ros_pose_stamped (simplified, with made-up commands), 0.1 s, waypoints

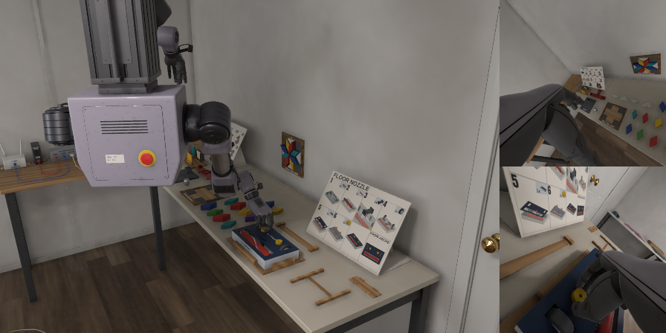R 476 -376 68, 0 -1 -100, -74 -68 1, 22, tips 14 25 125, 22 61 125, 5 62 125, -12 43 55, -28 40 51. L 644 -31 669, 0 0 -100, -100 0 0, 96, tips 15 12 123, 26 -105 124, 5 -106 125, -16 -106 122, -40 -102 103. Base. Camera -1198 -352 967, 94 2 -35, 1 -100 -2
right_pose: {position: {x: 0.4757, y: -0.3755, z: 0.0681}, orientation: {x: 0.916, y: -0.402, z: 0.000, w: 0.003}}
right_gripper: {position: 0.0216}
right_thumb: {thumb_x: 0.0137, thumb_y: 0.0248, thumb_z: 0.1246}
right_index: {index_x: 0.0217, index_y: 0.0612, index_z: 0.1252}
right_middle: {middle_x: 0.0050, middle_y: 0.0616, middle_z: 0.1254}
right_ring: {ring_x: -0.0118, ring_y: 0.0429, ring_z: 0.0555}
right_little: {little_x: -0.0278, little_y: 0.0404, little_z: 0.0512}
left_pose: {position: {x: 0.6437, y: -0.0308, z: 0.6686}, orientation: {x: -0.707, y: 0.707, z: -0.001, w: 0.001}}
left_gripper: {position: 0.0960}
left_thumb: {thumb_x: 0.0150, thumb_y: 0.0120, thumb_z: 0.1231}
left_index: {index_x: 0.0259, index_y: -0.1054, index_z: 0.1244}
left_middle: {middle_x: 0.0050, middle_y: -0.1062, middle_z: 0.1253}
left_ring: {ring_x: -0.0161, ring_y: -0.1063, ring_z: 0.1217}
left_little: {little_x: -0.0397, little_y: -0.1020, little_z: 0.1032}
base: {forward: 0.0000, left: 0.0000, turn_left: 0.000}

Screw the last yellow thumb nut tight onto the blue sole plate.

right_pose: {position: {x: 0.4745, y: -0.3757, z: 0.0676}, orientation: {x: 0.903, y: -0.430, z: -0.004, w: 0.004}}
right_gripper: {position: 0.0261}
right_thumb: {thumb_x: 0.0137, thumb_y: 0.0218, thumb_z: 0.1244}
right_index: {index_x: 0.0218, index_y: 0.0645, index_z: 0.1253}
right_middle: {middle_x: 0.0050, middle_y: 0.0645, middle_z: 0.1257}
right_ring: {ring_x: -0.0117, ring_y: 0.0430, ring_z: 0.0563}
right_little: {little_x: -0.0276, little_y: 0.0404, little_z: 0.0512}
left_pose: {position: {x: 0.6431, y: -0.0306, z: 0.6679}, orientation: {x: -0.707, y: 0.707, z: 0.000, w: 0.000}}
base: {forward: 0.0003, left: -0.0001, turn_left: 0.000}
